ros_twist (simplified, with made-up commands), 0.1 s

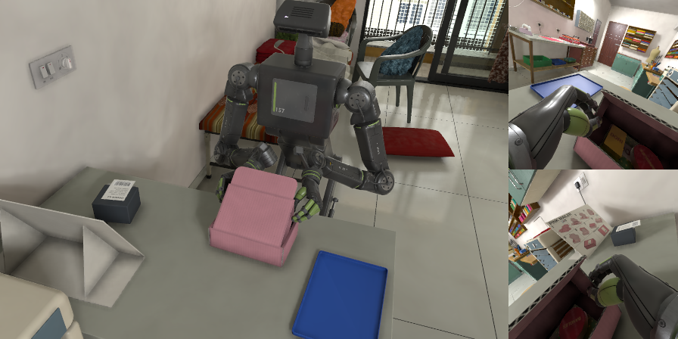R 470 -78 877, 86 26 -45, 33 -94 9, 0, tips 15 42 123, 24 57 125, 7 55 124, -10 43 56, -22 42 51. L 458 135 879, 74 -39 -55, -56 -81 -18, 4, tips 19 -40 123, 24 -63 126, 6 -54 123, -10 -43 56, -22 -42 51. Base. Camera 1437 395 1703, -78 -31 -55, -39 92 3

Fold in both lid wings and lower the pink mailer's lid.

right_twist: {linear: {x: 0.000, y: 0.000, z: 0.000}, angular: {x: 0.00, y: 0.00, z: 0.00}}
right_gripper: {position: 0.000}
right_thumb: {thumb_x: 0.000, thumb_y: 0.000, thumb_z: 0.000}
right_index: {index_x: 0.000, index_y: 0.000, index_z: 0.000}
right_middle: {middle_x: 0.000, middle_y: 0.000, middle_z: 0.000}
right_ring: {ring_x: 0.000, ring_y: 0.000, ring_z: 0.000}
right_little: {little_x: 0.000, little_y: 0.000, little_z: 0.000}
left_twist: {linear: {x: 0.009, y: 0.034, z: 0.025}, angular: {x: 0.12, y: 0.35, z: -0.46}}
left_gripper: {position: 0.005}
left_thumb: {thumb_x: -0.001, thumb_y: -0.032, thumb_z: 0.001}
left_index: {index_x: -0.010, index_y: 0.023, index_z: -0.001}
left_middle: {middle_x: 0.000, middle_y: 0.017, middle_z: 0.001}
left_ring: {ring_x: 0.000, ring_y: 0.000, ring_z: 0.000}
left_little: {little_x: 0.000, little_y: 0.000, little_z: 0.000}
cmd_vel: {linear: {x: 0.000, y: 0.000}, angular: {z: 0.00}}
